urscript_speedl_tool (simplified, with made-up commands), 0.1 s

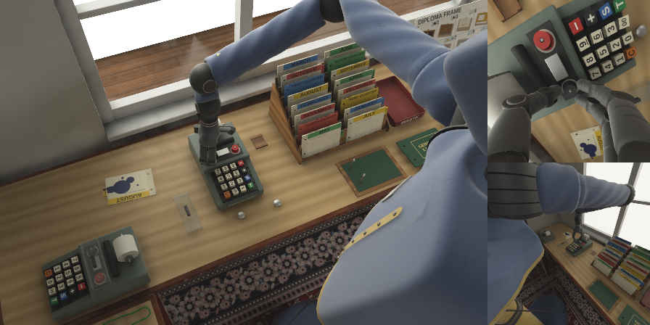R -75 1244 837, 0 100 -1, -11 -1 -99, 25, tips 0 -24 177, 15 24 178, -15 23 178. Base. Camera 1357, 3 84 54, 100 -3 0

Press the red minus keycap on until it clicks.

speedl(in_tool([0.000, 0.000, 0.000, 0.00, 0.00, 0.00]), a=5)
rq_move(209)
set_thumb([0.000, 0.000, 0.000])
set_index([0.000, 0.000, 0.000])
set_middle([0.000, 0.000, 0.000])
set_base([0.000, 0.000, 0.00])
